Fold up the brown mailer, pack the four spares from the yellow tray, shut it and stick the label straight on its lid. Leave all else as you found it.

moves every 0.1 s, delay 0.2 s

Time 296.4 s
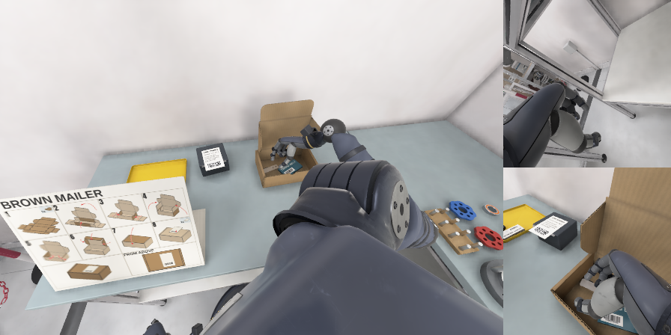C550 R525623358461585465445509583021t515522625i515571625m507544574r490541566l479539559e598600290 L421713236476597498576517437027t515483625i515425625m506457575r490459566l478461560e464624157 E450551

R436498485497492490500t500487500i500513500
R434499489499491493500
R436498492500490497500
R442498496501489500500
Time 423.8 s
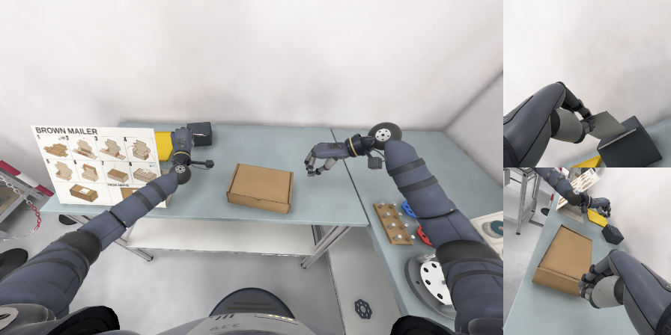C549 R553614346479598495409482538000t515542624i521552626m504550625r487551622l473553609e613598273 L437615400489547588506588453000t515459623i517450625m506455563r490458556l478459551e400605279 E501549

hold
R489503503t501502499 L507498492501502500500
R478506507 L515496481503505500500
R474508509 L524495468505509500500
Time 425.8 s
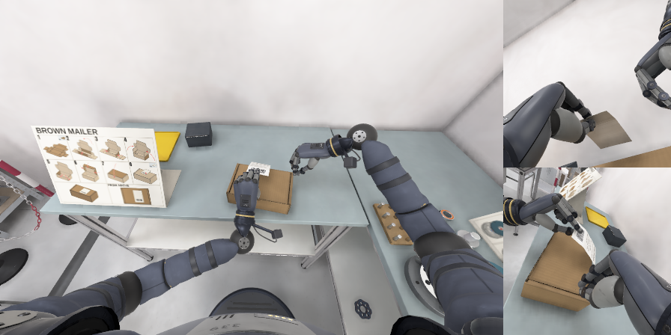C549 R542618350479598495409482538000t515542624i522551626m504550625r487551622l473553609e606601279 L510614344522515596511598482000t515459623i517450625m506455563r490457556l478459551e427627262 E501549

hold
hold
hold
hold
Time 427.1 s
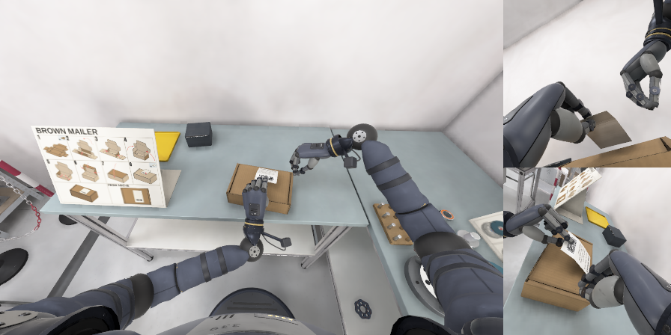C549 R542618350479598495409482538000t515542624i522551626m504550625r487551622l473553609e606601278 L513620342523514596512598483000t515459623i517450625m506455563r490457556l478459551e431628261 E501549

R497500500 L499508496490500502500
R493502501 L499506495486500504500
R485504504 L499505496483500504500
R475507506 L499505498481500504500t506483493e498503489
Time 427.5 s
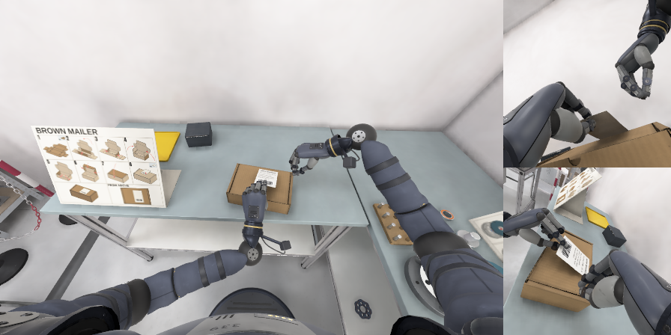C549 R540619350479598495409482538000t515542624i522551626m504550625r487551622l473553609e606601279 L513625340522532592508593465000t515459623i517450625m506455563r490457556l478459551e429629257 E501549

R470509507 L499505499481500505500e501502492
R470509507 L499504500482500505500e504502494
R477506505 L500503499486500503500
R487504502 L501501499492500502500
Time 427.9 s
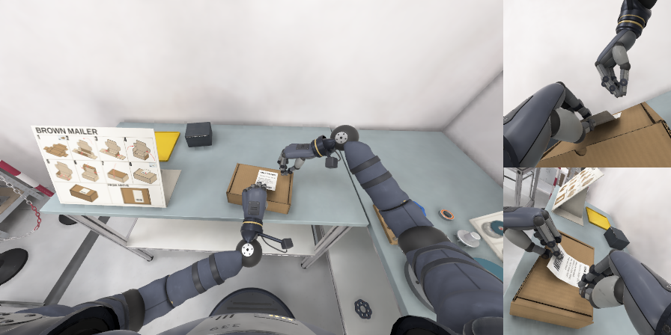C549 R527622353479598495409482537000t515542624i522551626m504550625r487551622l473553609e598604284 L512628339519558579502581441000t516459623i517450625m506455563r490457556l478459551e430630253 E501549

hold
R499500500 L500500499
hold
hold
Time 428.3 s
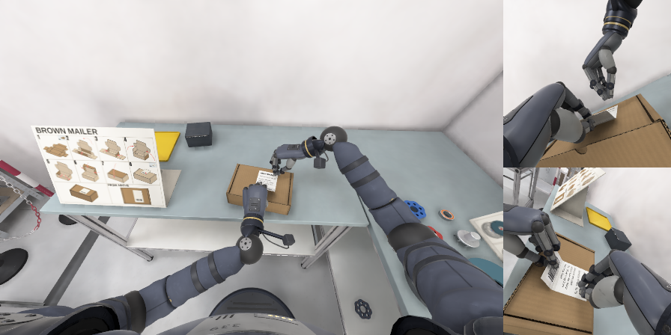C549 R525623354479598495409482538000t515542624i522551626m504550625r487551622l473553609e596604285 L512628339518562577501578437000t516459623i517450625m506455563r490457556l478459551e431630252 E501549

hold
R496502500
R491505500
R485510501
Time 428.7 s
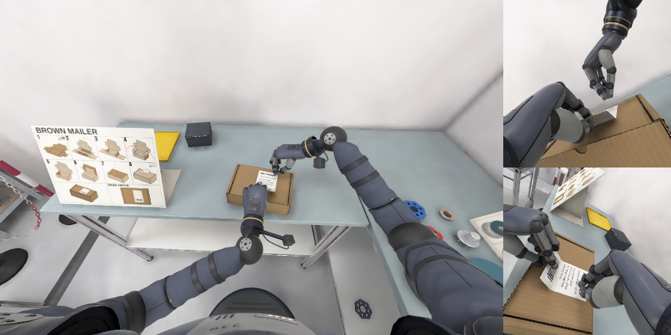C549 R524624354479598495409482538000t515542624i522551626m504550625r487551622l473553609e595604285 L512628339518561577501578437000t516459623i517450625m506455563r490457556l478459551e430630252 E501549

R483513502
R487513501
R493512500
R497511500
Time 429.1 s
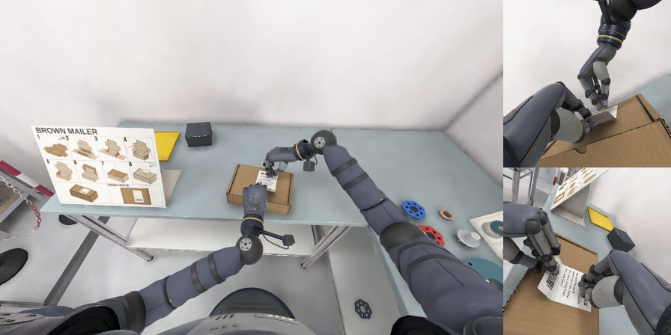C549 R518629354479598495409482538000t515542624i522551626m504550625r487551622l473553609e592606286 L512628339518561577501578437000t516459623i517450625m506455563r490457556l478459551e431630252 E501549

R500509500
R501511499500500499500t502516493i498490496m500497499
Rt504530484i497481491m501493496 Lt504487495i502516493
R500511500t506537478i497477488m501490495 L500499501t502496499i501505498
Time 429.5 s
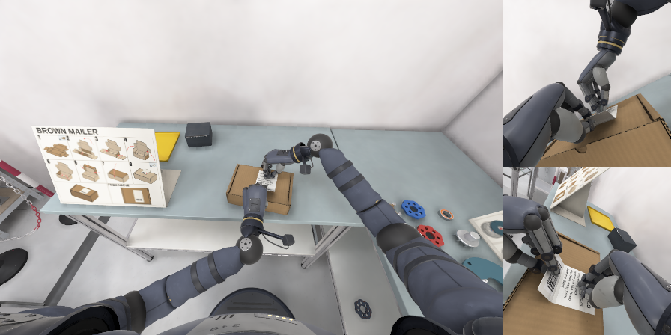C549 R517630355479598496409481537000t515544623i521551626m504549624r487551622l473553609e591607286 L512629339518561577501578437000t516460623i517450625m506455563r490457556l478459551e431630253 E501549

Rt506534479m501491496 L500498501t499501500i499499500
Rt506532480 L501497500t499502500i498498500
L501496500t499503500i499497500
L500496500t500503499i499495500
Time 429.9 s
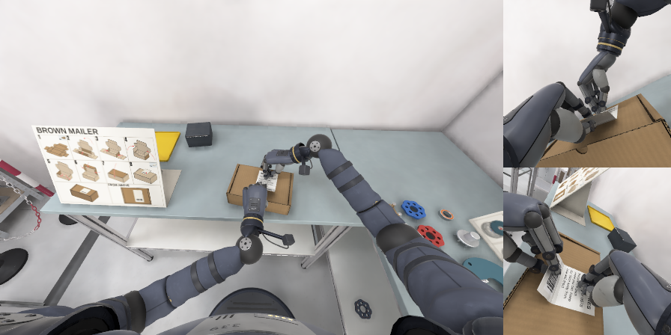C549 R517630355479598497409481537000t515548622i522551626m505547622r488550621l473553609e591607286 L512628339518561577501578437000t516462624i517449625m506455563r490457556l478459551e431630253 E501549

R502510498 L500496500t500511500i498486500m500501505r500502504l500500503
L500496500t500512499i498487500m500503505l500501503
Lt501511499i499490500m500501507r500502507l501502506
Rt504528483i497480490m499494498 Lt501507499r500500504
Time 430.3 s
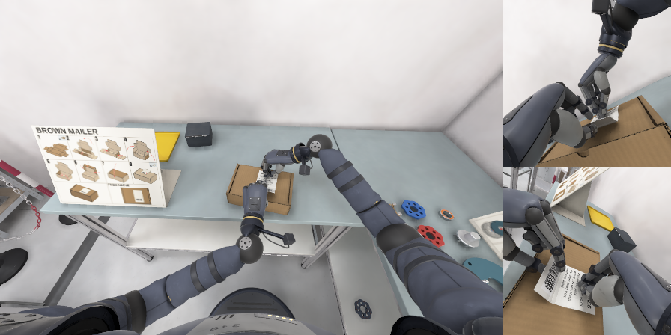C549 R517630355479598497409481537000t515548622i522551626m505547622r488550621l473553609e591607285 L512627339518561577501578437011t515474624i516438625m506457567r490458559l478459553e431630253 E501549

Rt503521488i498484493m499496499 L500499498t501504500m500500503r500500502l500500503
Rt501512493i499489496m499498501 L499499493m500500502r500500502l500500502
Rt501504497i502493498m500501502 L499499488t501500500m500500502l500500502
Rt500496499i506496499m499504503 L498498483m500500502r500500502
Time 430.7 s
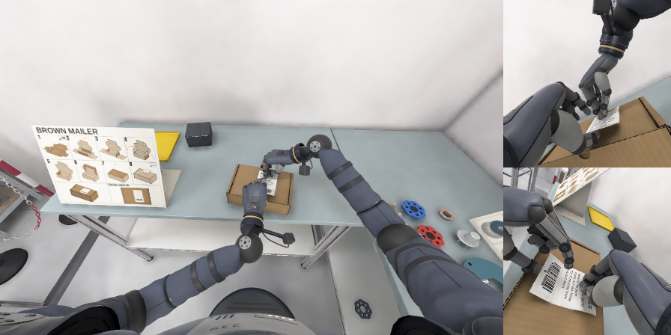C549 R517630355479598497409481537000t514546622i519553626m504546622r488550621l473553609e591607285 L512626338518561577501578438020t515480624i516434625m506457571r490459563l478460558e431630252 E501549

Rt499495500i501499500 L496498479499501500500t500498500r500500502
Rt500504498i499496498m499504503 L495499475501503500500t499498500m500499502
Rt502520491i498487494m500500501 L494501473503505501500t499498500r500501501e479496487
Rt504532482i497479489m500496498 L492507472507509503500t499498500e467491491
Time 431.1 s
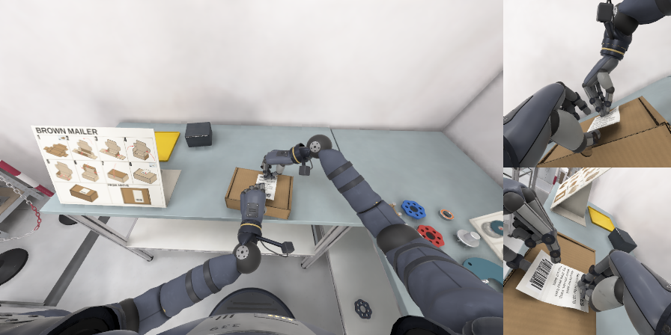C549 R517630355478598496409481537000t515544621i523552626m504545622r488551621l473553609e591607285 L510626329520560578499579439017t516478624i516434625m507457573r490459565l479460559e427630247 E501549

Rt504532481i496479489m500495498 L492514475511514504500t499496500
R502509501t505528483m501495498 L494520480511514504500t499496500
Ri498479489 L495524486509511503500t500497500
Rt506527483 L497525493505507502500
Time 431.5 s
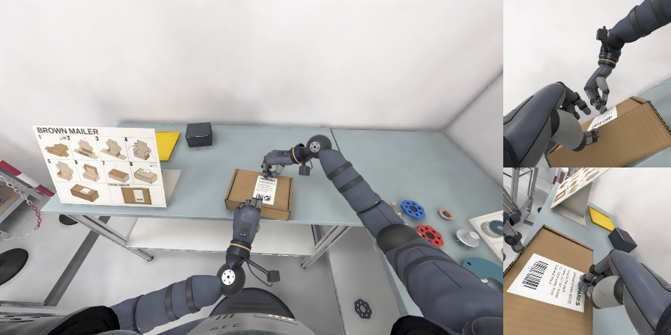C548 R517631355479598496409481537000t514551619i521551625m503546622r487551622l473553609e591607286 L507632319532549581485587453014t515474624i516434625m507456574r490460566l479460559e412626245 E501549

Ri498478489 L499523500
Rt506526483i498479489 L501514503
Rt504520488i499483492m501496499 L501506503
Rt503512492i500487495m501498500
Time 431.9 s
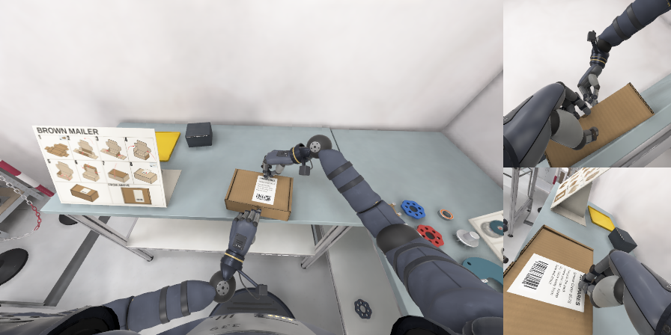C548 R517630355479598496409481537000t513551619i521551625m503546622r487551622l473553609e591607286 L507639318534547581482588457013t515473624i516434625m507456574r490460566l479460559e409624246 E501549

Rt502504497i501492498m501500502
Rt500496500i501497500m500503503 L500500501
Rt498491502i498502501m500504504
Rm499505504 L500501501
